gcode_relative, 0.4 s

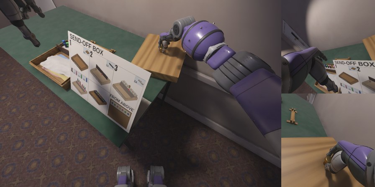R 737 -134 872, 7 1 -100, 96 27 7, 1, tips 13 39 122, 23 62 126, 5 49 122, -10 43 56. L 479 290 1137, 26 3 -97, -96 -13 -26, 62, tips 15 5 125, 15 -99 125, 6 -43 74, -10 -40 66. Base. Head 0 58. Camera 157 0 1295, 53 0 -85, 0 -100 0

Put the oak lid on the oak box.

T1 G91 G1 X-7.7 Y1.2 Z22.9 A0.0 B0.0 C0.0 S0.0
T1 M100 (middle) 0.2 1.1 1.2
T2 G91 G1 X0.0 Y0.0 Z0.0 A0.0 B0.0 C0.0 S61.2
